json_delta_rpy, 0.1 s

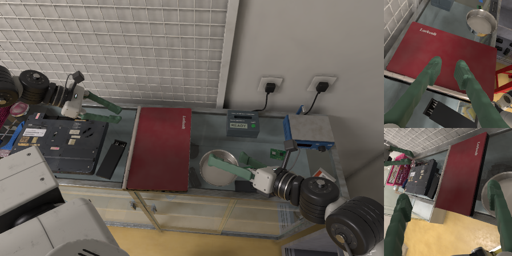R 499 109 1217, -12 88 -45, 77 -21 -60, 124. L 343 483 1181, 63 -44 -64, -55 -83 3, 23. Camera 236 -55 1850, 34 42 -85, 76 -65 -1

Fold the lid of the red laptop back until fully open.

{"right": {"position": {"x": 4.4, "y": 22.7, "z": -12.2}, "rotation": {"roll": -1.5, "pitch": 4.8, "yaw": -3.0}}, "left": {"position": {"x": -12.1, "y": -0.3, "z": -23.1}, "rotation": {"roll": -0.4, "pitch": -1.4, "yaw": -1.4}, "grip": 0.08}}
